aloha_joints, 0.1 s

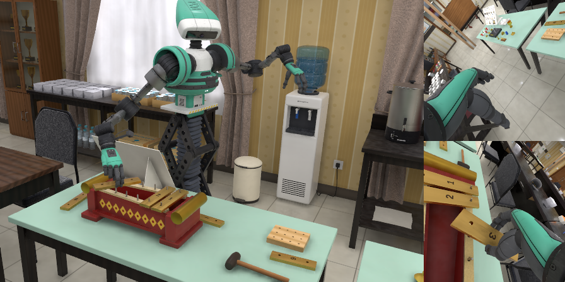R joints -37 26 64 89 64 -60 -35, 142 -689 214, 0 -1 -100, 90 -44 1, 41, tips 15 20 124, 24 76 125, 6 76 126, -10 44 56, -22 42 51. L joints 35 72 -14 121 74 -82 21, 437 298 512, -1 0 -100, -97 24 1, 96, tips 15 12 123, 21 -106 124, 4 -106 125, -13 -107 122, -28 -104 102. Torso joints 423. Base. Camera 1282 -1667 867, -54 78 -30, 81 58 4
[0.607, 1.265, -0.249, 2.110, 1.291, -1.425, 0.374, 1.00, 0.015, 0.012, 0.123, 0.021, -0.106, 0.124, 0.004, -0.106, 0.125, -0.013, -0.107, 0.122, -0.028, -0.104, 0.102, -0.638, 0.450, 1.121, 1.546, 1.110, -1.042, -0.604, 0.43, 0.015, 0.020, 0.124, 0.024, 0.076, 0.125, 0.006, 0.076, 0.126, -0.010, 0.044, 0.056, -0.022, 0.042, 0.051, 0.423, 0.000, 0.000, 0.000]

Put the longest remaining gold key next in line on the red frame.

[0.599, 1.271, -0.243, 2.110, 1.296, -1.419, 0.372, 1.00, 0.015, 0.012, 0.123, 0.021, -0.106, 0.124, 0.004, -0.106, 0.125, -0.013, -0.107, 0.122, -0.028, -0.104, 0.102, -0.651, 0.449, 1.092, 1.588, 1.194, -1.090, -0.725, 0.27, 0.019, 0.057, 0.111, 0.021, 0.055, 0.120, 0.006, 0.056, 0.119, -0.010, 0.043, 0.056, -0.022, 0.042, 0.051, 0.423, 0.000, 0.000, 0.000]
